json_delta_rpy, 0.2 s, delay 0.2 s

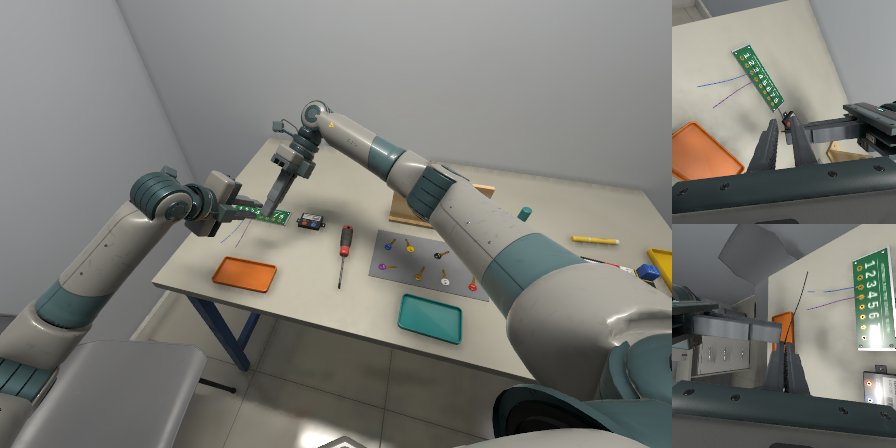R 692 -44 935, -29 66 -70, 51 -51 -69, 3. L 699 -12 946, 51 -51 -69, 29 -66 70, 20. Camera 133 -28 1441, 65 -23 -72, -34 -94 0

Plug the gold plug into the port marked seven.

{"right": {"position": {"x": 23.6, "y": -5.5, "z": -4.1}, "rotation": {"roll": -6.8, "pitch": -2.9, "yaw": 0.7}, "grip": 0.00}, "left": {"position": {"x": -13.4, "y": 20.2, "z": 18.9}}}
